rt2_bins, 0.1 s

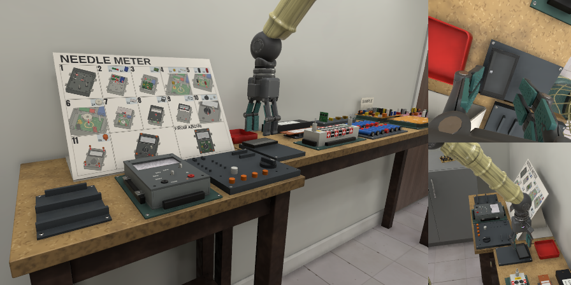R 671 -493 53, -1 1 -100, -97 24 1, 64. Camera 268 216 219, 61 -75 -26, -77 -64 2

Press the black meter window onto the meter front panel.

0 128 127 126 128 128 128 110
